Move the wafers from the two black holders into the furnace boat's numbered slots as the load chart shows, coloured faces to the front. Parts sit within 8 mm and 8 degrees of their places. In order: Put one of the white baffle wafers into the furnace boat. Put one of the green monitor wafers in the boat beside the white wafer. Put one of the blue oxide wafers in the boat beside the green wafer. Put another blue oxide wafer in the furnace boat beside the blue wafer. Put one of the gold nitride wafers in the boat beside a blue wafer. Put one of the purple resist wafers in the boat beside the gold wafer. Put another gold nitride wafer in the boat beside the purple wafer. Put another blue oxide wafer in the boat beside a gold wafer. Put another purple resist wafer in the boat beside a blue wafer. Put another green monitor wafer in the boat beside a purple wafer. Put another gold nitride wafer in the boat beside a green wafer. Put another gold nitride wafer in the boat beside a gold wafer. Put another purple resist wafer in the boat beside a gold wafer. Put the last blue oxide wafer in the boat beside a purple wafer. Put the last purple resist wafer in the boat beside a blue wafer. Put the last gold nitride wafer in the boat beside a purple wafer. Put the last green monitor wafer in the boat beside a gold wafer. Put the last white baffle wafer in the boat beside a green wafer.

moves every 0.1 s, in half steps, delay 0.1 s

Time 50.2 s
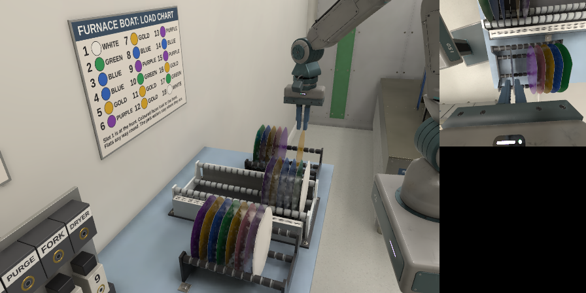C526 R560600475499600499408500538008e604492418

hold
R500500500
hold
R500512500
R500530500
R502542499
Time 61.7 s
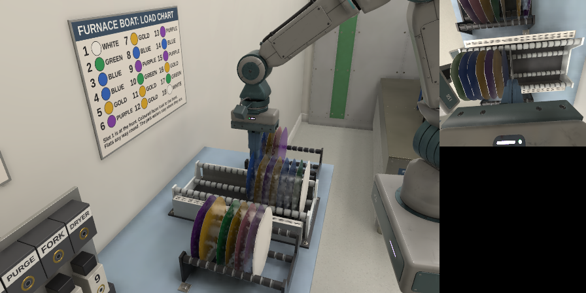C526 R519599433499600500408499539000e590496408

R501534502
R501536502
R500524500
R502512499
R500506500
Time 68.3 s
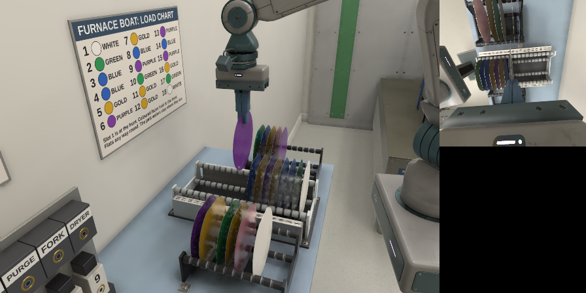C526 R512573427500600500408500539000e594495406

R515598539
R513594529
R509580520
R507562510
R502538504
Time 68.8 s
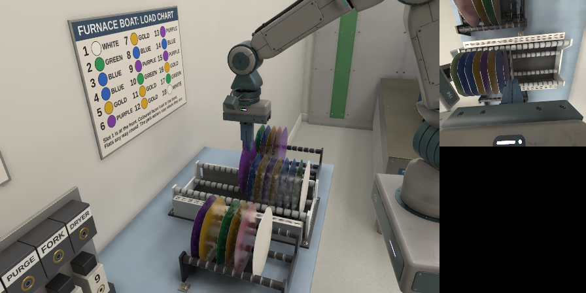C526 R515595435500600500408500539000e587497407

R500520500
R500506500
hold
hold
R500518500
R501534502
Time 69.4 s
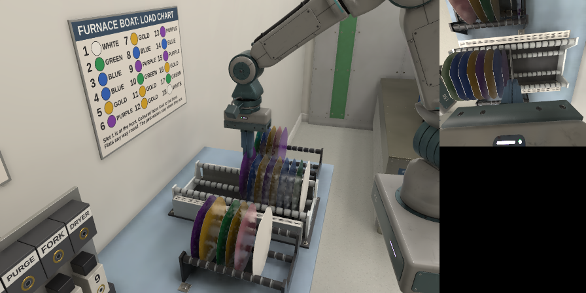C526 R515599436500600500408500539000e585498407

R501538502502502499500
R498524501
R500512500501500502500
hold
R501504502
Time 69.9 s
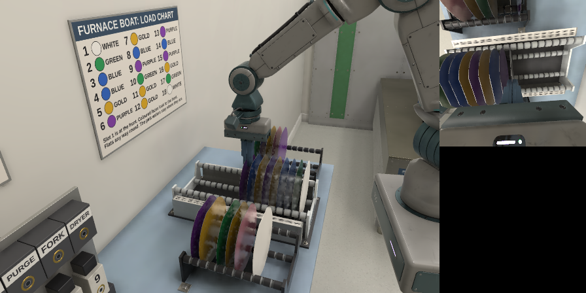C526 R515606435500600501408499539000e582500407

hold
hold
R501504502500500500510
R501504502500500500509
hold
hold
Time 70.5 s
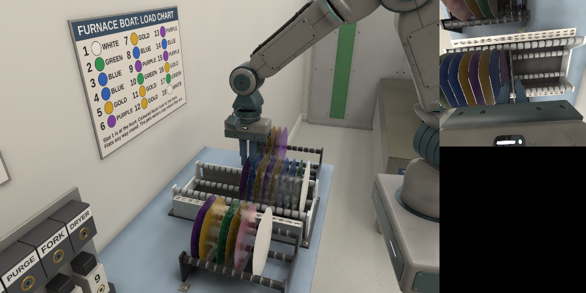C526 R515606436499600501408499539008e582500407

hold
hold
R500474500
R498448495
R491436471
R483444444
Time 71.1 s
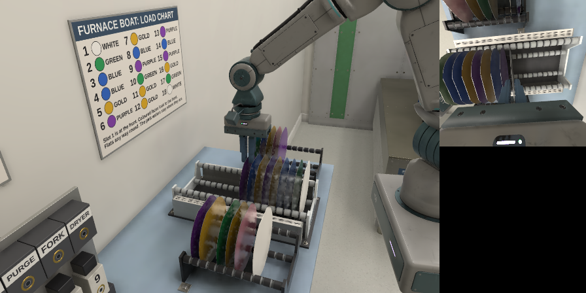C526 R515601435499600501408499539008e584499407

R476464419
R472482405
R473494396499500498500
R470498395e486512460
R473502396
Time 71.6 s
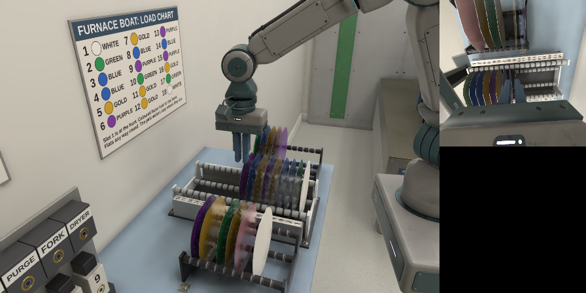C526 R509593416500600501408499539008e587498401

R474506398498500501500
R473510400
R474514409
R479520428
R487524451
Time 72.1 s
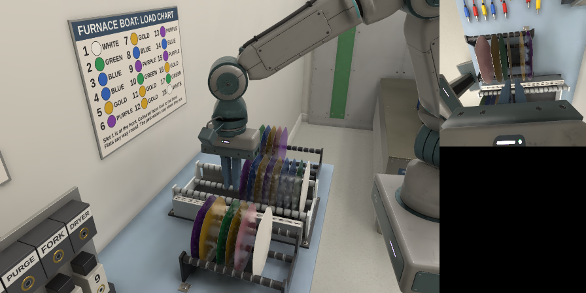C526 R502595390500600500408500539008e582502391

R493520475
R498512490
R499506498
hold
hold
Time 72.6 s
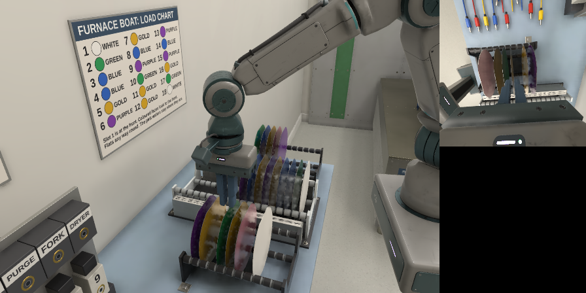C526 R500599384499600500408499539008e579504388

hold
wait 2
R500520500
R502540499
R502544499
R501532502
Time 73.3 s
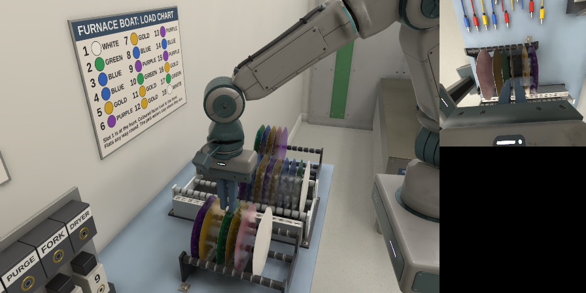C526 R500603383499600500408499539008e578505387

R501514502
hold
R500500500
R500500500500500500492
hold
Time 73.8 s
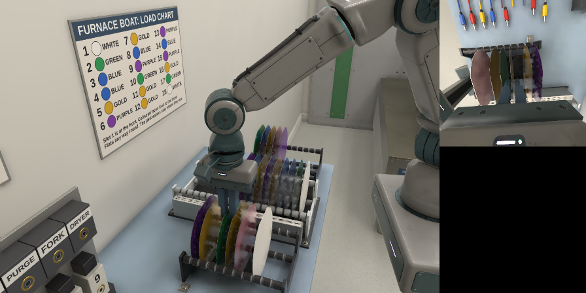C526 R501607383499600500408499539008e577506387

hold
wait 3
R501484502
R502464505
R506436513
R509416520
